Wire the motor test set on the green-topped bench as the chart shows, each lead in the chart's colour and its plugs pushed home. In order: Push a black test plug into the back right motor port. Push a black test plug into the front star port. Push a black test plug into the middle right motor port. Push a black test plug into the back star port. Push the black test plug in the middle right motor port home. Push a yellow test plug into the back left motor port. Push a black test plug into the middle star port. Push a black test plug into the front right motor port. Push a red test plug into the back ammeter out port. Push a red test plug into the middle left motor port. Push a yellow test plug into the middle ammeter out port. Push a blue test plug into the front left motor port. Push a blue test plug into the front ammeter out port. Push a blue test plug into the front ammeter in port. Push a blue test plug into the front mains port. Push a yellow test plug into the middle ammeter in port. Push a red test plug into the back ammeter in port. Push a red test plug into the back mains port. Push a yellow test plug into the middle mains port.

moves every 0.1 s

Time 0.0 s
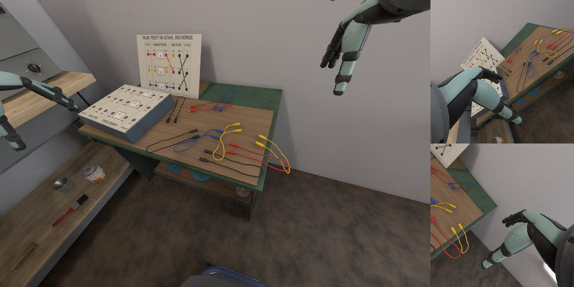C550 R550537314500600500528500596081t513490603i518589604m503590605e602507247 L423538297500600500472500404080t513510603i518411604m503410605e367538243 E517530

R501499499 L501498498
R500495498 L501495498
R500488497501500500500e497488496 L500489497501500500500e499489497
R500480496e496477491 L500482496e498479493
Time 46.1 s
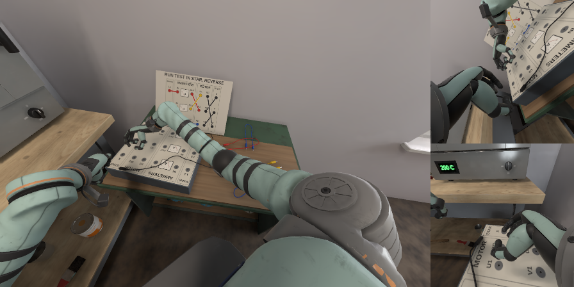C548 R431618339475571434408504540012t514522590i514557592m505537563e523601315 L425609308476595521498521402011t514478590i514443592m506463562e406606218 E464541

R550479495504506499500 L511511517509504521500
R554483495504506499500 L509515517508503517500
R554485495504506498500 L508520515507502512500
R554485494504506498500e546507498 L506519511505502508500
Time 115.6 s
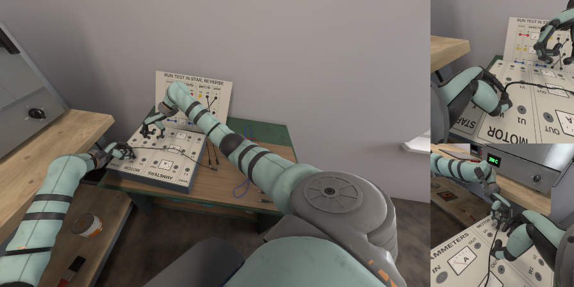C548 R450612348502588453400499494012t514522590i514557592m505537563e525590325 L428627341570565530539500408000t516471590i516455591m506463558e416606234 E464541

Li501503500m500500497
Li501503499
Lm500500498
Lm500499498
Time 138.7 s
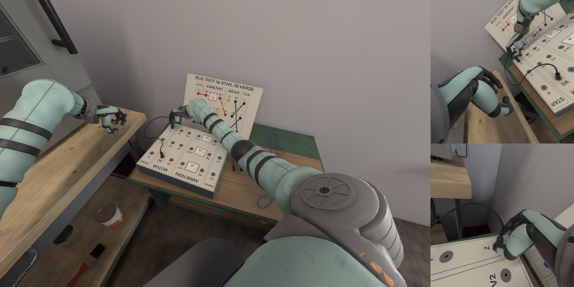C548 R456628391454586478448494585000t515530589i516546592m505538553e536596324 L423599347508600498477500403011t514478590i514443592m506464562e411573255 E464541

Rt502515493i503487491
hold
Ri503486491
R500498499i503486490
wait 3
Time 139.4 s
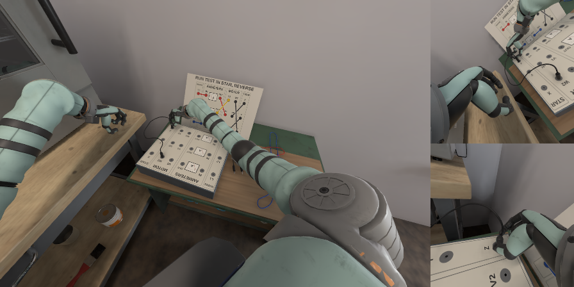C548 R456628391453586478448494585000t515530590i516546592m505538553e536596324 L423600347508600498477500403011t514478590i514443592m506464562e411573255 E464541

R500506497i503487490 L504498486500499499500
R500512496499500500500t500507496i501494494m500499503 L508496472500496496500
R500513496t499497501i499505498m500500506 L511494460499491491500
R500512498t499492502i499509500m500499508 L513493452497488487500
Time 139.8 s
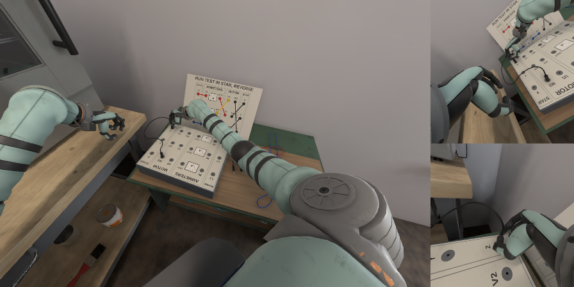C548 R456629391453585478448493585000t515531588i516548590m505537555e535597325 L427598337515599499484502401011t514478590i514443592m506464562e404580247 E464541

Rt499491503i499510502m500500503 L515492447497487486500
R501508500t498489504i498510503m500500502 L516492445498486485500
R508499503t496489506i499505502m500500503 L517491445499486485500
R517488505t495488507i499500500 L517492446499488487500e485512459
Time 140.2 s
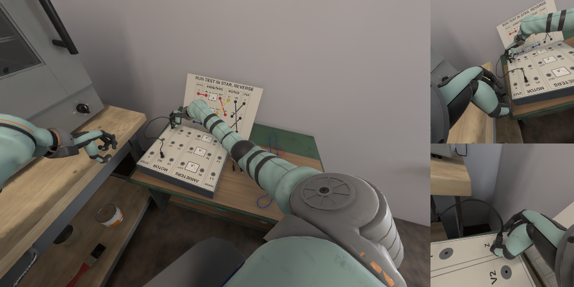C548 R458630391454586477448495585012t516523589i514558592m505537560e536596324 L435594313535594504506502400011t514478590i514443592m506464562e394587227 E464541

R523469503500496500500t498496503i500498500 L516499453499491489500e492514464
R530461496499492501500t500502500 L513507462499493492500e497515468
R539469487498487501500 L509512475499496495500
R547482479498482501500t501503499 L505515486
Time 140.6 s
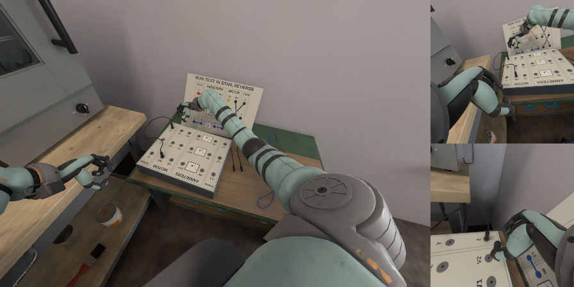C548 R471617390456585471439495579013t514521592i514556592m505537562e548595326 L440597296545589509518501402011t514478590i514443592m506464562e392593213 E464541

R550492476497480501500 L502510494500500499500
R551497476497481501500t500501499 L501503498500500499500
R552499475497481501500
R552499474497480501500
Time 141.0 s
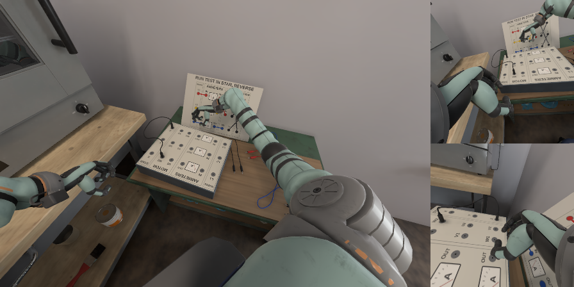C548 R494616379465584458419496559012t514522591i514556592m505537562e565597323 L441600295547588508518500402011t514478590i514443592m506464562e393596210 E464541

R551498474496480500500
R551498474496480500500
R551499474497480500500
R551499474497481499500
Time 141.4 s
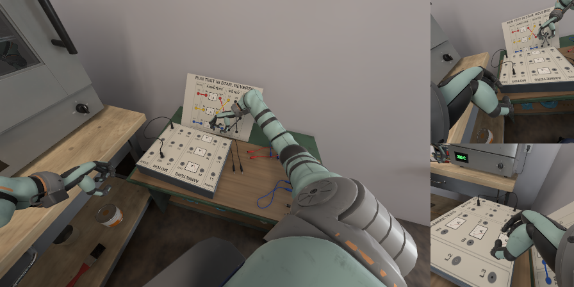C548 R514616369477582448407497536012t514522590i514556592m505537562e579594320 L441600295547588508518500402011t514478590i514443592m506464562e393596210 E464541

R550502474496481499500e524490494
R548507475496481499500e520492493
R539521480497484499500e512499493
R529534484498488499500e502507493
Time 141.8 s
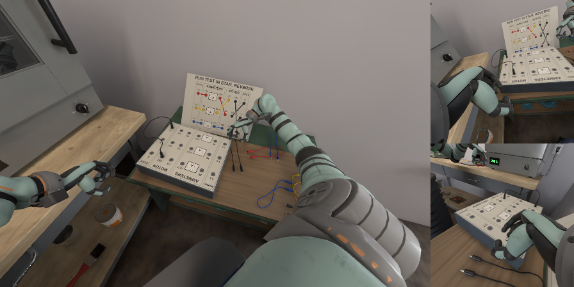C548 R537621357495580440400499507012t514522590i514556592m505537562e589592316 L441599295547588508518500402011t514478590i514443592m506464562e392596210 E464541

R521536487498491500500
R517532490499493499500
R513525492500495499500
R509517494500497499500
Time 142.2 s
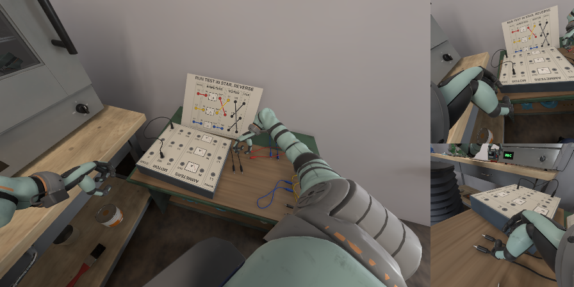C548 R545635353501579439400499497012t514522590i514556592m505537562e588596313 L441600295546588508518500402011t514478590i514443592m506464562e393596210 E464541

R504508496500498499500
hold
hold
R500498499
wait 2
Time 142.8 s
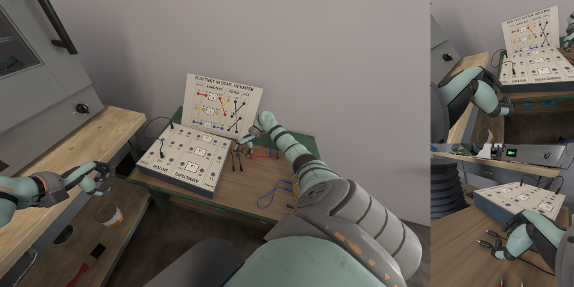C548 R547638352503579439400500495012t514522590i514556592m505537562e588597313 L441600295546588508518500402011t514478590i514443592m506464562e393596210 E464541

R500498500
hold
hold
hold
R500506493
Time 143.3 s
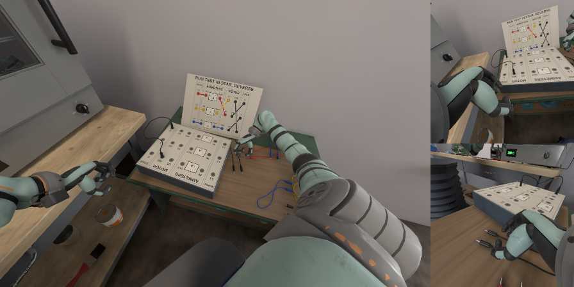C548 R547638353503579439400500495012t514522590i514556592m505537562e588597314 L441600295547588508518500402011t514478590i514443592m506464562e393596210 E464541

R500514487
R500516485501499500500
R499517485
R499518487
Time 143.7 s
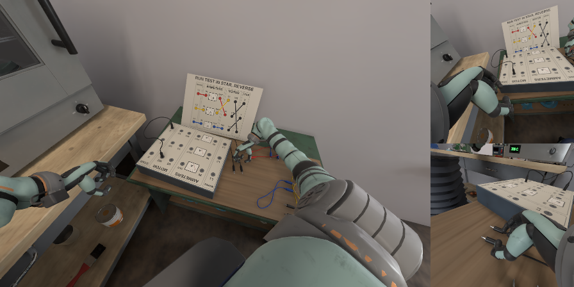C548 R547646347504579439400500494012t514522590i514556592m505537562e588601309 L441600295546588508518500402011t514478590i514443592m506464562e393596210 E464541

R500518490501499500500e493513492
R500514494
R500510497500500500500
R500506498
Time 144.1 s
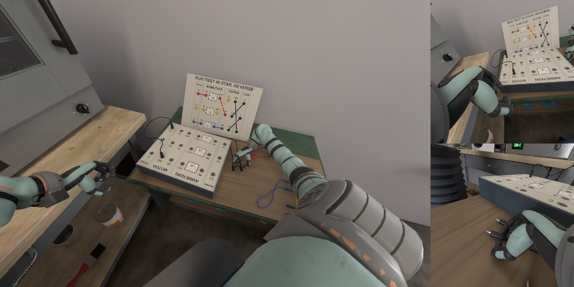C548 R547653345504580440400500493011t514522590i514555591m505537562e586605306 L441600295546588508518500402011t514478590i514443592m506464562e393596211 E464541

R499501499
Ri500502501
hold
Rt500501501i500500501
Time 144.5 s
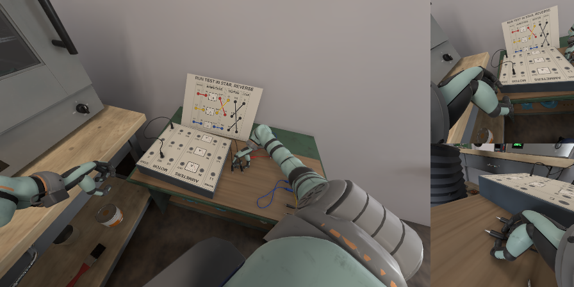C548 R547653345504580440400500493011t515522590i515555591m505537562e586606307 L441600295547588508518500402011t514478590i514443592m506464562e393596211 E464541

Rt500505501i500496501
hold
Ri500495500
Rt499504499i500495500
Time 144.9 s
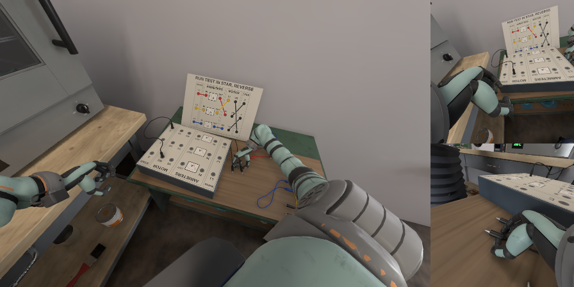C548 R547653345504580440400500493007t516525591i515552592m505537562e586606307 L441600295547588508518500402011t514478590i514443592m506464562e393596211 E464541

Ri500495500
Ri501495500
Rt500502500i501495500
Rt500498500i500498500
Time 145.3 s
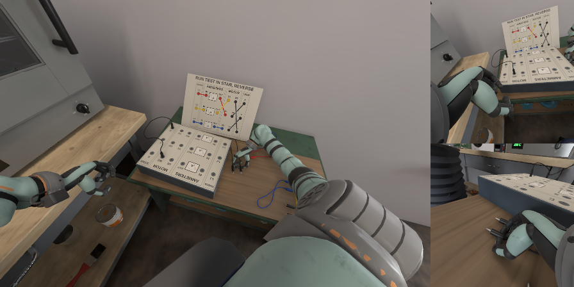C548 R547653345504580440400500493003t515528590i516549592m505537562e586606306 L441600295547588508518500402011t514478590i514443592m506464562e393596210 E464541

Rt500503499i500495498m500500499
Rt500507496i501492495m500500497
Rt501510495i502489494
Rm500500497
